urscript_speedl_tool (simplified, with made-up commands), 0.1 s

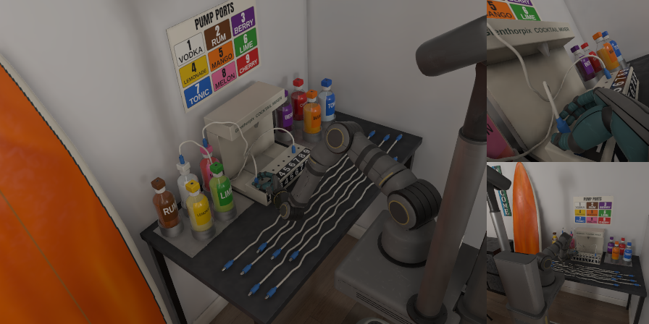R -61 991 1147, -84 22 49, 48 -11 87, 22, tips 13 22 105, 20 57 106, 5 57 106. Base. Camera 1072, -7 62 78, 99 11 0

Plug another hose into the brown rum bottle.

speedl(in_tool([0.005, -0.001, -0.045, 0.00, 0.00, 0.00]), a=5)
rq_move(182)
set_thumb([0.000, 0.000, 0.000])
set_index([0.003, 0.009, -0.005])
set_middle([0.000, 0.000, 0.000])
set_base([0.000, 0.000, 0.00])
